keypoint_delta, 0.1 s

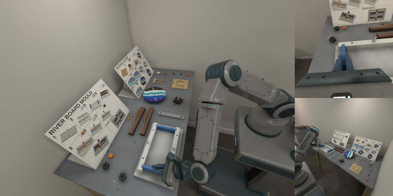R -27 643 234, -77 58 26, 32 0 95, 11. Base. Camera 704, -6 66 75, 100 9 0

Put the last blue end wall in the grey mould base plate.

R500505500503500510496500490
